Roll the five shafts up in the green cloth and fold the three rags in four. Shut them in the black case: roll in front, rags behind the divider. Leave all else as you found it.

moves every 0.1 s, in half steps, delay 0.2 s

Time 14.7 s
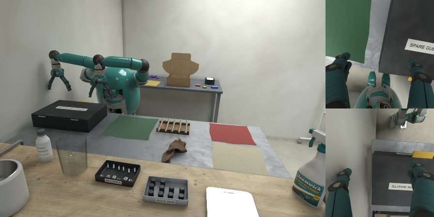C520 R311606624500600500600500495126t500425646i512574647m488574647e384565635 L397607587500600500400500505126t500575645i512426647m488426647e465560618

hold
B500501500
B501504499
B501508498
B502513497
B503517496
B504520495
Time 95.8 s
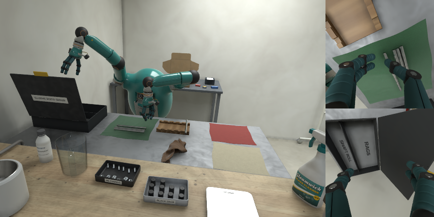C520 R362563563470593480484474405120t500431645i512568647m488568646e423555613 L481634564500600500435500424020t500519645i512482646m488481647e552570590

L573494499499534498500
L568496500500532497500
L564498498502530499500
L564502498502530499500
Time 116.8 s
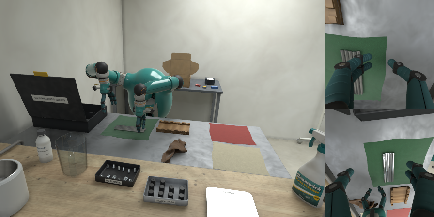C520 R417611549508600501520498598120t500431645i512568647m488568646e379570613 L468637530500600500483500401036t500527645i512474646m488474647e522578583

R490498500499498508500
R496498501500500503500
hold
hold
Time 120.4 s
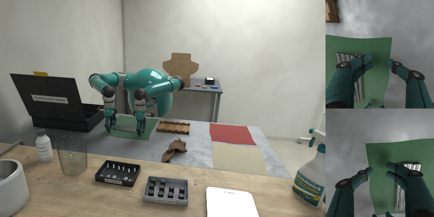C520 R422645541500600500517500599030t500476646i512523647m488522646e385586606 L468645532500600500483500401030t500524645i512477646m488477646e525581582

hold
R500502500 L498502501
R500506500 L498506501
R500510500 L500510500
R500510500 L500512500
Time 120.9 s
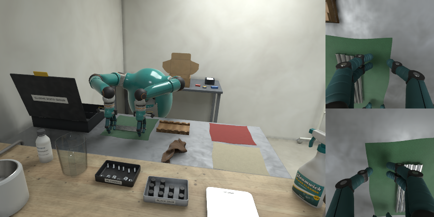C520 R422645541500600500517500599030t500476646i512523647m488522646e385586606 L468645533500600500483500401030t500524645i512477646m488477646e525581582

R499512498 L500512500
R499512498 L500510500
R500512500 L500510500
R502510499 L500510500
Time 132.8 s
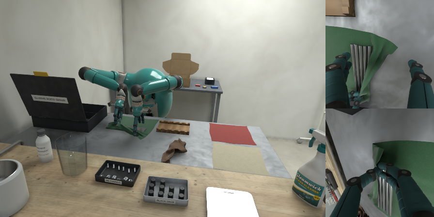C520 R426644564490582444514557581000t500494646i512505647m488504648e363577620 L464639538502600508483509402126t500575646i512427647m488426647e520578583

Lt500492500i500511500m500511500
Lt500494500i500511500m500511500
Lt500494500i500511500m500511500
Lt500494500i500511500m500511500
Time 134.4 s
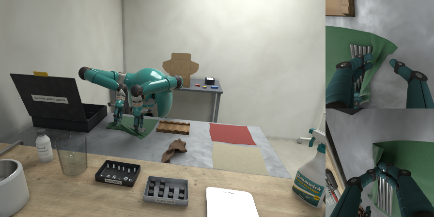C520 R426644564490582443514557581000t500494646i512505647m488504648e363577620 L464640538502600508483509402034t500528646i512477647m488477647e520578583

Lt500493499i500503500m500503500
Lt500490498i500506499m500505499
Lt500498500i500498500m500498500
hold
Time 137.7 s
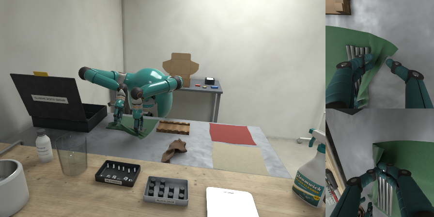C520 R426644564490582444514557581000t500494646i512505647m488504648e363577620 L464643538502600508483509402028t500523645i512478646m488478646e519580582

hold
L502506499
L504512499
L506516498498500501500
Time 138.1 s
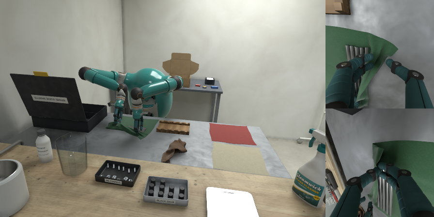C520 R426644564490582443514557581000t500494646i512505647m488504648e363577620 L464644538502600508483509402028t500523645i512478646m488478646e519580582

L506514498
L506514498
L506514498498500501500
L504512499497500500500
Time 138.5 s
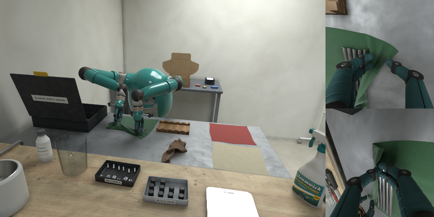C520 R426644564490582444514557581000t500494646i512505647m488504648e363577620 L465647537501600508483508402028t500523645i512478646m488478646e521582582

L500510500497500500500
L498508501e501494502
L500506500498500501500
L500504500
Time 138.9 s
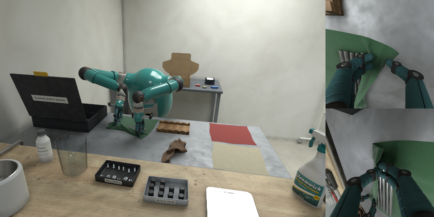C520 R426644564490582444514557581000t500494646i512505647m488504648e363577620 L466649537501600506483506402028t500523645i512478646m488478646e522582582

hold
hold
Lt500496500i500504500m500504500
L501504502499500498500
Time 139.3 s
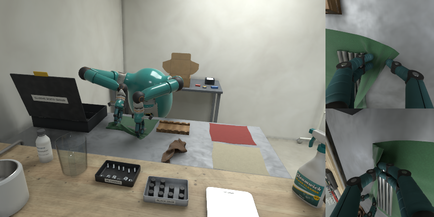C520 R426644564490582443514557581000t500494646i512505647m488504648e363577620 L466649537501600505483505402028t500522645i512478646m488478646e523581582

L501504504i500504500
L502502506498500501500t500497501i500504501m500504501
L502502506498500501500t500497501i500504501m500504501
L501502504t500497501i500505500m500505500
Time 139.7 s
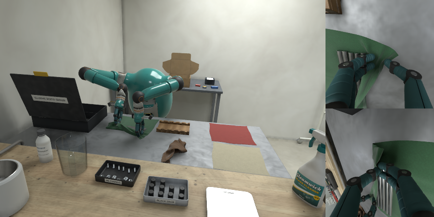C520 R426644564490582443514557581000t500494646i512505647m488504648e363577620 L466650538501600504483504402019t500518645i512482647m488482646e524580582

L501502504499500498500t500496500i500506499m500506499
L501504504497500500500t500495500i500506499m500506499
L502504506t500495500i500505500m500505500
L502502506t500496500i500504500m500504500
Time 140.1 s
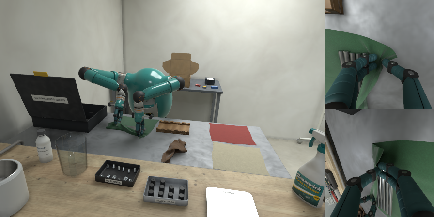C520 R426644564490582443514557581000t500494646i512505647m488504648e363577620 L466650539501600502483502402007t500513645i512488646m488488646e525580582

L501502504498500501500t500496500i500504500m500504500
L501502504t500496500i500505500m500505500
L501502504
L500502503499500498500t500496500i500505500m500505500
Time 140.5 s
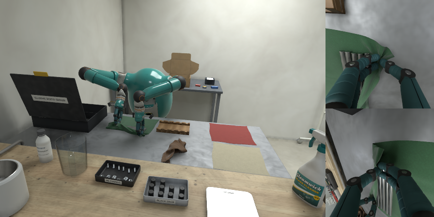C520 R426644564490582443514557581000t500494646i512505647m488504648e363577620 L466650540500600501483501402000t500507645i512493646m488493646e527579582

L501502502t500495500i500505500m500505500
Lt500499499i500501499m500501499
L501504502t500494498i500505498m500505498
L501504502500500500500t500491496i500507497m500508497
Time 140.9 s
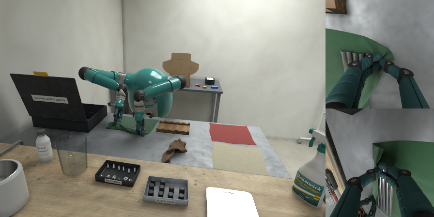C520 R426644564490582443514557581000t500494646i512505647m488504648e363577620 L466649540500600500483500402000t500507646i512495648m488495648e527578582

hold
hold
L500504500
hold
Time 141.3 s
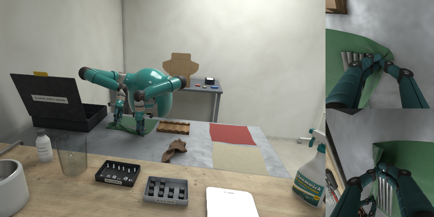C520 R426644564490582443514557581000t500494646i512505647m488504648e363577620 L466649540500600500483500402000t500507646i512497647m488495647e527578582

hold
hold
hold
hold
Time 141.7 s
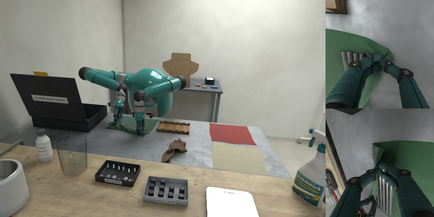C520 R426644564490582443514557581000t500494646i512505647m488504648e363577620 L466649540500600500483500402000t500507646i512497647m488495647e527578582

hold
hold
hold
hold
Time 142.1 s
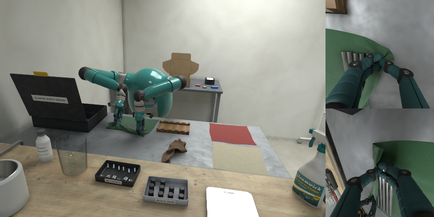C520 R426644564490582443514557581000t500494646i512505647m488504648e363577620 L466649540500600500483500402000t500507646i512497647m488495647e527578582

hold
hold
hold
hold
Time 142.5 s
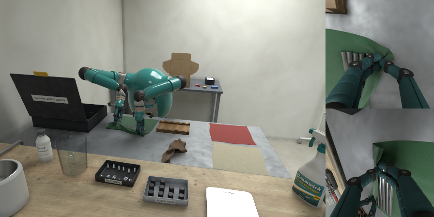C520 R426644564490582443514557581000t500494646i512505647m488504648e363577620 L466649540500600500483500402000t500507646i512497647m488495647e527578582

hold
L501498502498500501500
L502492503496500501500
L504486502493500501500
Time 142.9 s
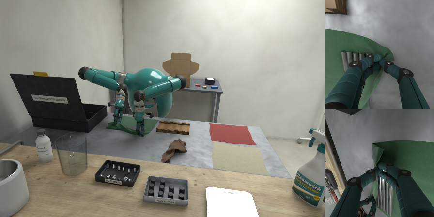C520 R426644564490582444514557581000t500494646i512505647m488504648e363577620 L466649540500600500483499402000t500507646i512497647m488495648e528578582

L504484502493500501500
L502482503493500501500
L504482505491500502500
L502484506491500502500
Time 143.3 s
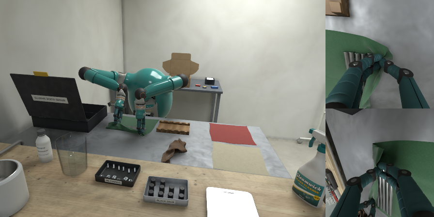C520 R426644564490582443514557581000t500494646i512505647m488504648e363577620 L467646541499600494483494402000t500507646i512497647m488495648e531575583

L502488506491500502500
L502488509490500503500
L503488510488500501500
L503490513487500503500
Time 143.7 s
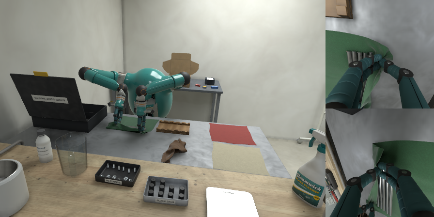C520 R426644564490582443514557581000t500494646i512505647m488504648e363577620 L468643542498599487483487402000t500507646i512497647m488495648e534572585

L502492516487500503500
L504494518486500501500
L504496518486500501500
L501498517487500503500
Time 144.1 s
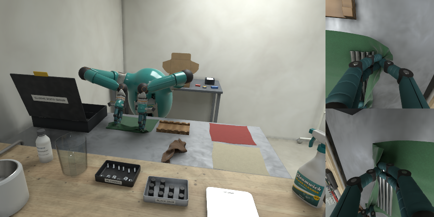C520 R426644564490582443514557581000t500494646i512505647m488504648e363577620 L468641545496597477483477404000t500507646i512497647m488495648e539568587

L502500516487500503500
L502502516487500503500
L502504516488500501500
L502504516488500501500e506486508
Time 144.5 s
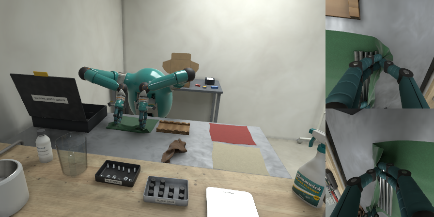C520 R426644564490582444514557581000t500494646i512505647m488504648e363577620 L469641549494594467484467407000t500507646i512497647m488495648e542566588

L504504518487500503500
L504506518487500503500
L502508516487500503500
L502510516484500502500
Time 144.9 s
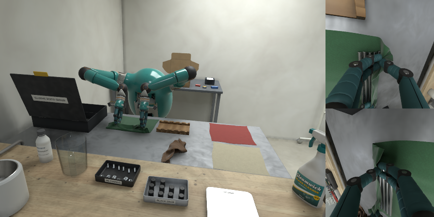C520 R426644564490582444514557581000t500494646i512505647m488504648e363577620 L469642552493591458484458411000t500507646i512497647m488495648e543564590

L502510516480500503500
L503510513481500502500
L501510512484500502500
hold
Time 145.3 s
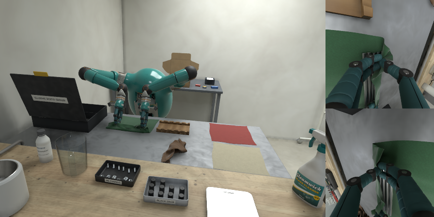C520 R426644564490582443514557581000t500494646i512505647m488504648e363577620 L470644555491585448485447416000t500507646i512497647m488495648e544564590

hold
hold
hold
hold
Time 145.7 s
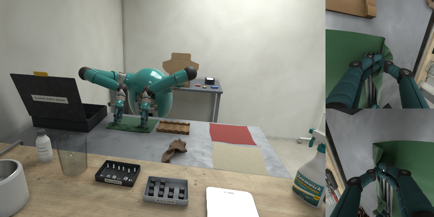C520 R426644564490582443514557581000t500494646i512505647m488504648e363577620 L470645556490582444486443419000t500507646i512497647m488495648e544564589

hold
hold
hold
L501500502
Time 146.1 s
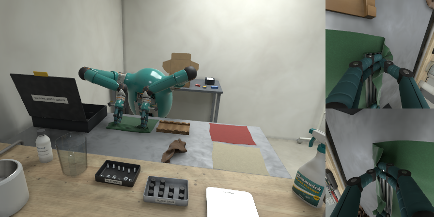C520 R426644564490582443514557581000t500494646i512505647m488504648e363577620 L470645556490582444486443419000t500507646i512497647m488495648e544564589

hold
hold
hold
hold
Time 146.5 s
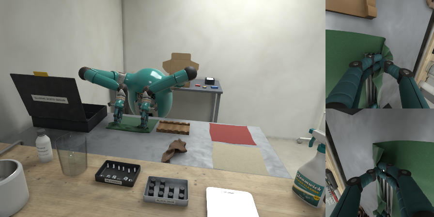C520 R426644564490582444514557581000t500494646i512505647m488504648e363577620 L470645556490582444486443419000t500507646i512497647m488495648e544564589

hold
hold
hold
hold
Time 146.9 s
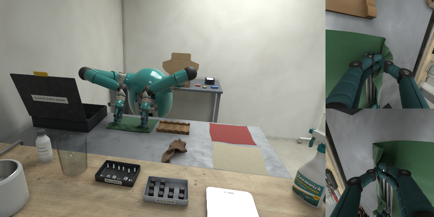C520 R426644564490582444514557581000t500494646i512505647m488504648e363577620 L470644556490582444486443419000t500507646i512497647m488495648e544564589

hold
hold
hold
hold
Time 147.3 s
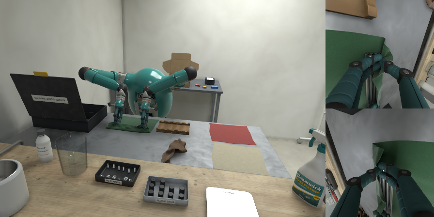C520 R426644564490582444514557581000t500494646i512505647m488504648e363577620 L470644556490582444486443419000t500507646i512497647m488495648e544564589

hold
hold
hold
hold
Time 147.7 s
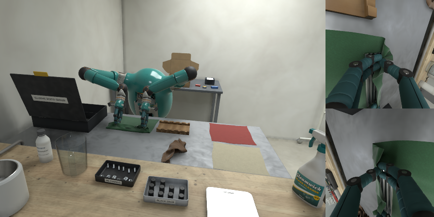C520 R426644564490582444514557581000t500494646i512505647m488504648e363577620 L470645556490582444486443419000t500507646i512497647m488495648e544564589

hold
hold
hold
hold
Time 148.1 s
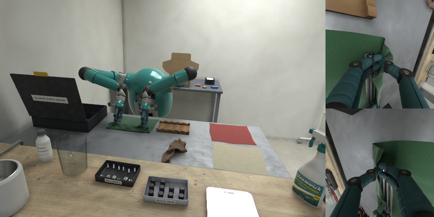C520 R426644564490582444514557581000t500494646i512505647m488504648e363577620 L470645556490582444486443419000t500507646i512497647m488495648e544564589

hold
hold
hold
hold
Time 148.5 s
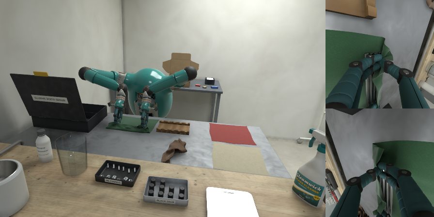C520 R426644564490582444514557581000t500494646i512505647m488504648e363577620 L470645556490582444486443419000t500507646i512497647m488495648e544564589

hold
hold
hold
hold
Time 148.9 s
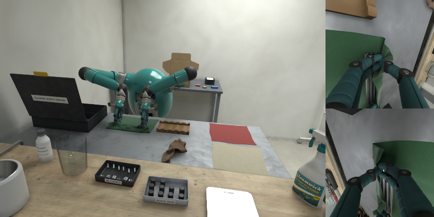C520 R426644564490582444514557581000t500494646i512505647m488504648e363577620 L470645556490582444486443419000t500507646i512497647m488495648e544564589

hold
hold
hold
hold
